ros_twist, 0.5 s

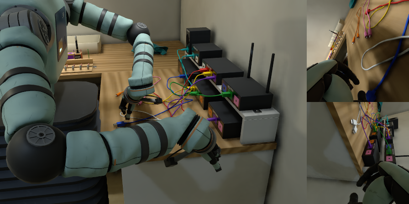R 491 -331 73, 51 -13 -85, 25 97 0, 8, tips 14 25 91, 15 54 92, 5 37 63. L 265 45 35, -29 4 -96, 21 -97 -11, 7, tips 14 -25 91, 15 -54 92, 6 -36 63. Base. Camera 252 -894 531, 12 90 -43, 99 -14 -2

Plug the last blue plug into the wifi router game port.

right_twist: {linear: {x: 0.000, y: 0.000, z: 0.000}, angular: {x: 0.00, y: 0.00, z: 0.00}}
right_gripper: {position: 0.008}
right_thumb: {thumb_x: 0.000, thumb_y: 0.000, thumb_z: 0.000}
right_index: {index_x: 0.000, index_y: 0.000, index_z: 0.000}
right_middle: {middle_x: 0.000, middle_y: 0.000, middle_z: 0.000}
left_twist: {linear: {x: 0.001, y: 0.006, z: -0.063}, angular: {x: 0.00, y: 0.02, z: 0.01}}
left_gripper: {position: 0.008}
left_thumb: {thumb_x: 0.000, thumb_y: 0.000, thumb_z: 0.000}
left_index: {index_x: 0.000, index_y: 0.000, index_z: 0.000}
left_middle: {middle_x: 0.000, middle_y: 0.000, middle_z: 0.000}
cmd_vel: {linear: {x: 0.000, y: 0.000}, angular: {z: 0.000}}
